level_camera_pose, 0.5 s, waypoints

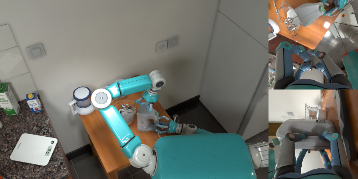R 93 1495 1020, -96 -5 26, -22 71 -67, 44, tips 0 -29 123, 28 0 122, 0 28 122, -30 0 123. L 27 1225 946, -24 97 -3, 96 25 14, 6, tips 0 0 123, 19 0 91, 0 -19 91, -19 0 91. Base. Camera 1561, -2 75 66, 100 3 0
R523874505404495526478571433044t500500500i500500500m500500500r500500500 L507806486476597497596525514006t500500500i500500500m500500500r500500500 B500500500

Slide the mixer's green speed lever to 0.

R523874505404495526478571433052t500495501i504500500m500504500r495500501
